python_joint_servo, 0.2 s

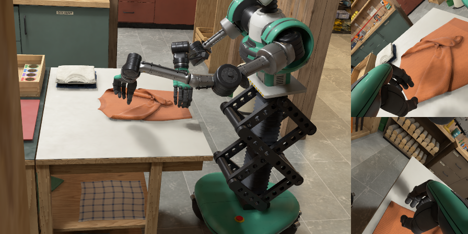R joints 50 13 -54 104 59 -82 -22, 397 105 63, 0 -1 -100, 3 100 -2, 25, tips 15 27 124, 21 67 125, 4 67 125, -13 68 122, -28 71 109. L joints 74 21 -42 49 86 -86 -72, 632 132 97, 3 -8 -100, -4 100 -8, 24, tips 16 -29 124, 21 -67 125, 4 -70 125, -13 -72 121, -28 -73 109. Torso joints 227. Base. Camera 867 1721 855, -23 -86 -46, -97 22 9
right.servo_j([0.877, 0.227, -0.938, 1.811, 1.025, -1.425, -0.377])
right.gripper.move(0.025)
right.move_thumb(0.015, 0.027, 0.124)
right.move_index(0.021, 0.067, 0.125)
right.move_middle(0.004, 0.067, 0.125)
right.move_ring(-0.013, 0.068, 0.122)
right.move_little(-0.028, 0.071, 0.109)
left.servo_j([1.285, 0.369, -0.734, 0.852, 1.508, -1.502, -1.264])
left.gripper.move(0.024)
left.move_thumb(0.016, -0.029, 0.124)
left.move_index(0.021, -0.067, 0.125)
left.move_middle(0.004, -0.070, 0.125)
left.move_ring(-0.013, -0.072, 0.121)
left.move_little(-0.028, -0.073, 0.109)
torso.move(0.227)
base.move(0.000, 0.000, 0.000)

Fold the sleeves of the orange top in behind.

right.servo_j([0.865, 0.219, -0.953, 1.793, 1.008, -1.403, -0.384])
right.gripper.move(0.024)
right.move_thumb(0.015, 0.028, 0.124)
right.move_index(0.021, 0.066, 0.125)
right.move_little(-0.028, 0.070, 0.109)
left.servo_j([1.270, 0.325, -0.726, 0.787, 1.507, -1.449, -1.316])
left.gripper.move(0.032)
left.move_thumb(0.015, -0.023, 0.124)
left.move_index(0.021, -0.071, 0.125)
left.move_ring(-0.013, -0.071, 0.122)
